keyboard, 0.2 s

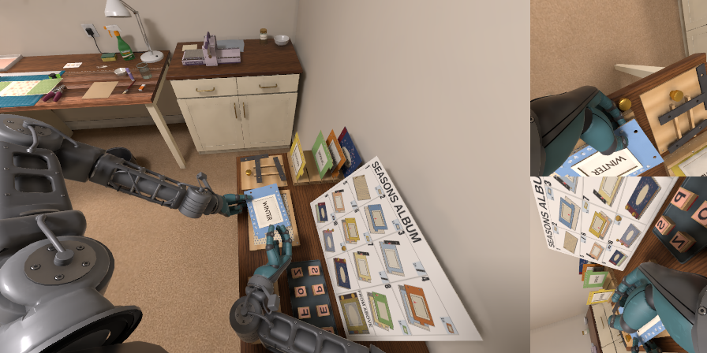R 32 564 212, -8 -23 97, 71 67 21, 22, tips 15 29 125, 24 65 125, 6 65 125, -10 40 66. L -67 665 368, 89 28 37, 32 -95 -6, 13, tips 15 -32 124, 24 -61 126, 6 -60 124, -10 -41 66. Base. Head 48 55. Camera 685, 0 82 58, 100 0 0

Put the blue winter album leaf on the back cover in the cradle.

L> x8 thumb 0 -4 0 index 0 6 0 middle -1 4 0
